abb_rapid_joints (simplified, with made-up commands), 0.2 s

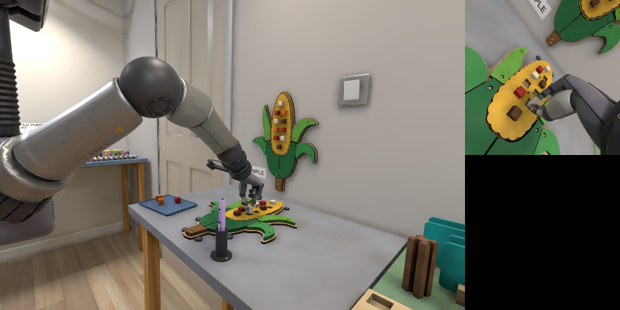R joints 139 36 26 96 -82 -33 51, 588 -194 43, 0 0 -100, 100 0 0, 5, tips 13 26 104, 13 50 105, 6 38 53, -9 36 48. Torso joints 607. Base. Camera 99 -676 286, 65 75 -13, 76 -65 2
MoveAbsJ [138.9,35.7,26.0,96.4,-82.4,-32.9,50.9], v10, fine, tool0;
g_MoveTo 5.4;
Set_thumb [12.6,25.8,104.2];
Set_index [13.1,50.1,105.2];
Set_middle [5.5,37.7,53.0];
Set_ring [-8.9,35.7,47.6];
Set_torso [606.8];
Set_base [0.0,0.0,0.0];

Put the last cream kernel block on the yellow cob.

MoveAbsJ [138.8,35.5,25.9,96.5,-82.7,-32.6,51.2], v10, fine, tool0;
g_MoveTo 0.0;
Set_thumb [13.9,40.3,99.3];
Set_index [15.1,36.9,100.2];
Set_middle [5.5,37.7,52.8];
Set_ring [-8.8,35.7,47.6];
